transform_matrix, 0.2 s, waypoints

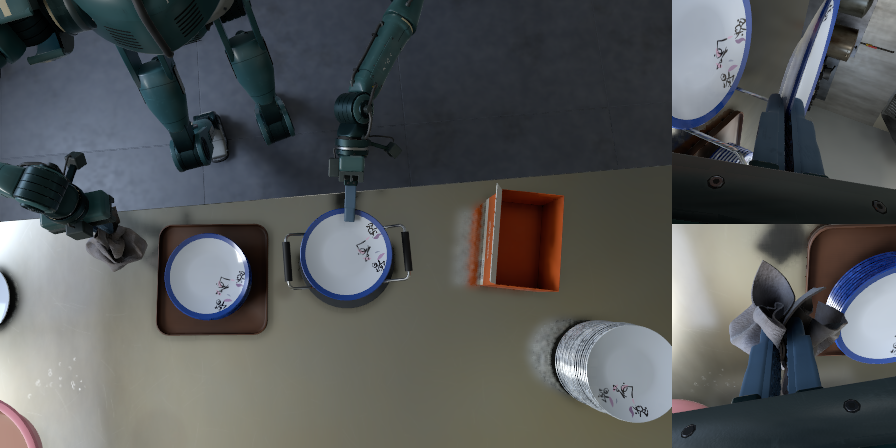R 463 -210 1007, 17 -3 -99, 8 100 -2, 7. L 570 253 959, 89 -31 -32, 30 -11 95, 3. Base. Camera 716 199 2000, -13 2 -99, 29 96 -2
right matrix: -0.983 0.081 0.166 0.463 0.077 0.997 -0.030 -0.210 -0.168 -0.017 -0.986 1.007; gripper: 0.007
left matrix: 0.331 0.304 0.893 0.570 0.944 -0.108 -0.313 0.253 0.001 0.947 -0.323 0.959; gripper: 0.003
base: 0.000 0.000 0.000

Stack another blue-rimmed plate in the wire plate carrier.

right matrix: -0.981 0.084 0.175 0.462 0.081 0.996 -0.025 -0.210 -0.176 -0.011 -0.984 1.006; gripper: 0.006
left matrix: 0.331 0.386 0.861 0.580 0.944 -0.140 -0.300 0.251 0.004 0.912 -0.411 0.899; gripper: 0.000
